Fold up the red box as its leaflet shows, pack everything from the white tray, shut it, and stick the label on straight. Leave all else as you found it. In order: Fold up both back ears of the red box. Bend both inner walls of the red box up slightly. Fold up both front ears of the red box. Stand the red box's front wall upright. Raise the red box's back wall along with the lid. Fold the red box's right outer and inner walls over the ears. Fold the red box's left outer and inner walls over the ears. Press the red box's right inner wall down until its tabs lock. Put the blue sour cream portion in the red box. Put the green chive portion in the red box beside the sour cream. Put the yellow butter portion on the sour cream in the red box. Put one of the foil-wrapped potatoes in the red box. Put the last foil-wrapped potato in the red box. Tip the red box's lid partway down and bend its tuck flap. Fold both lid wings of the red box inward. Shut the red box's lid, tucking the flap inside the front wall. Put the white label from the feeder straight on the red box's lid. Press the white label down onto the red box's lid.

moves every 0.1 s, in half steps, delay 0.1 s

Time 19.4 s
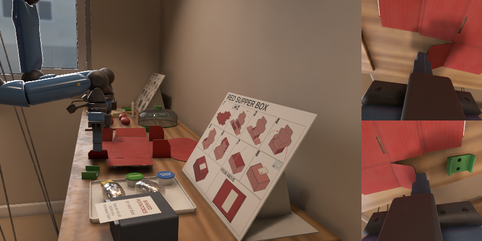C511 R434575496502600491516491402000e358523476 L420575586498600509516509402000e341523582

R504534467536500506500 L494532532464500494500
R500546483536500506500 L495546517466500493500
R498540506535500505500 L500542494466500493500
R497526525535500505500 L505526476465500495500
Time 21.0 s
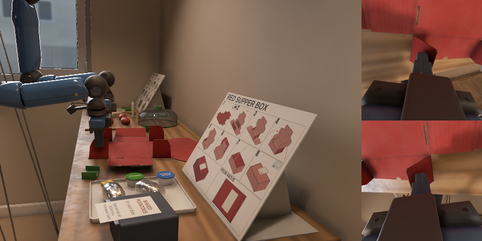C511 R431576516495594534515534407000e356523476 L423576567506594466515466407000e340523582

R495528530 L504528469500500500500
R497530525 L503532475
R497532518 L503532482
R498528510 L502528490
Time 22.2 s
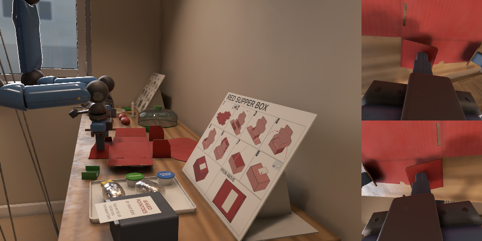C511 R430578520495594533515534407000e357523476 L424578562505594467515466407000e340523582

R507434455487500499500 L493434545512500503500
R507442460484494496540 L491442544516500498532
R509460493486466492540 L483464526520498478500
R512476530488434491540 L474484505521494457500
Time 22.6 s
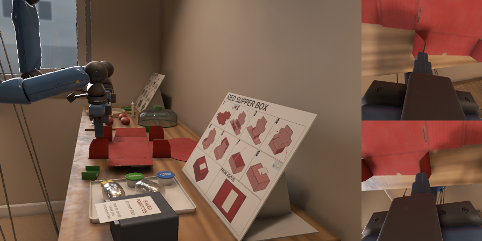C511 R432565512497597524521524405000e358523476 L422565571508597476515475404000e340523582

R509482547491422490540 L470490495521492448500
R508484550492420488540 L472492495520492443500
R508488550492420488540 L477502497520492443500
R508492550491420490540 L483510500520494443500
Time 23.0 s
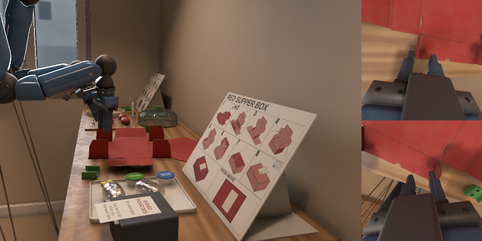C511 R434561523493599514573514433038e367522480 L416563570546588494513486402032e313519585

R508496546493430491529 L490516498518494449500
R508498540495438491500 L493520497515496457500
R507500537495442491500 L495522496514496458500
R507502537495444491500 L495524496514496458500
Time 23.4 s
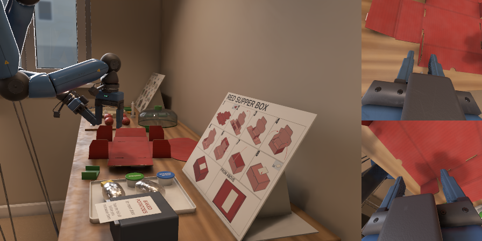C511 R435560533496600505598505479074e373521486 L413567570575566507514495401032e301512601

R505502536495444491500 L495522496514496460500
R503500529496454494500 L496514499511496468500
R501500513499478497500 L499504497505498483500
R501500503
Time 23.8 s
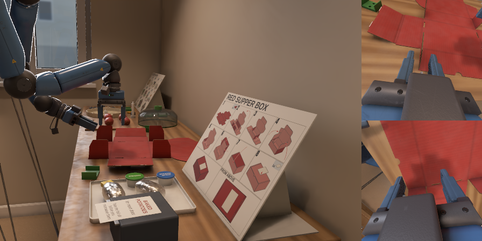C511 R436561540500600500599500516074e375520491 L412571569589544514515500401032e309512613

R501500498500500500500 L500500500
L500500500500500500500
hold
hold
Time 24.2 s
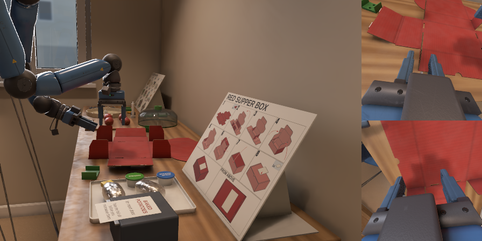C511 R437561539500600500599500517074e375519491 L412571569589543514515500401032e310512613

hold
hold
R500500500 L502500501
hold
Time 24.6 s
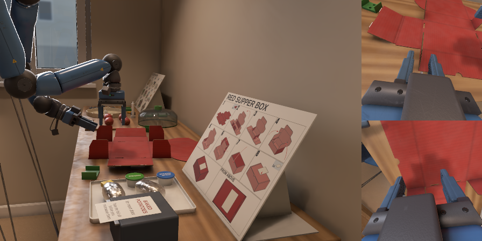C511 R437561540500600500599500516074e375519491 L413571569589543514516500401032e310512613

hold
L526512504501498498500
L553526508501498498490
L559528508
